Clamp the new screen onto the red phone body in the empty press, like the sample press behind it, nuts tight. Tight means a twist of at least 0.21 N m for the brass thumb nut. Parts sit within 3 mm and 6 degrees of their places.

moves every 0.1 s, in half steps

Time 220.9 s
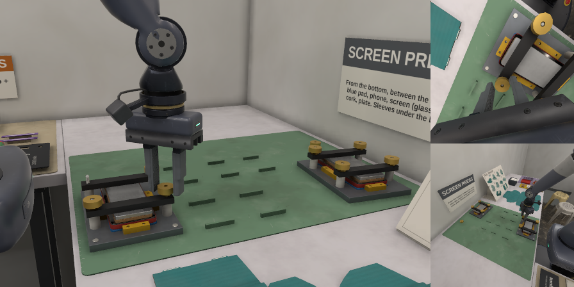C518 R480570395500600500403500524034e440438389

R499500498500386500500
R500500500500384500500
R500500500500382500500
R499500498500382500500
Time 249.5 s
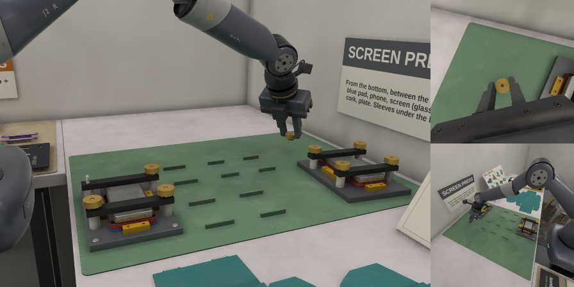C518 R545571479525587543587500451027e468473421

R391488427501442502500
R389488427501442502500
R387486426498442501500
R389486424498442501500
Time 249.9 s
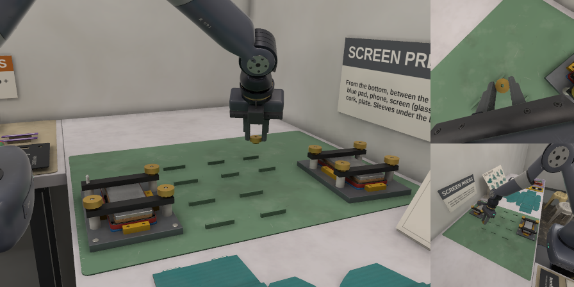C518 R521569463505587550600499492027e462459410

R390488423500442503500
R389488422500442503500
R388486420500440500500
R392488422500442500500
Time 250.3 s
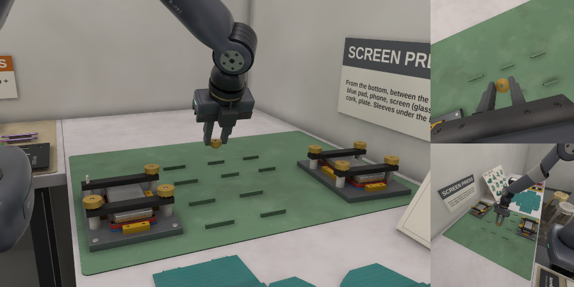C518 R497566447483587547594499534027e456450402

R389488419498442501500
R391488420498442501500
R393486421498442501500
R391486418498440501500
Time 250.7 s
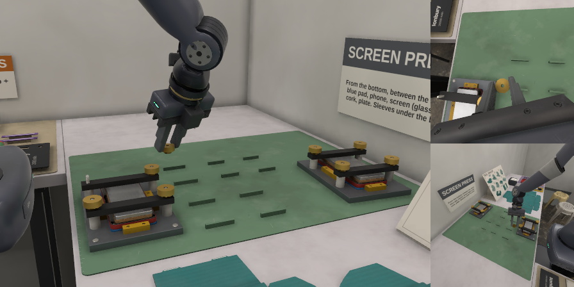C518 R473563430465587536571499571027e447443396

R392488416498442501500
R395490416498444501500
R402492421498446501500
R426504440498456501500
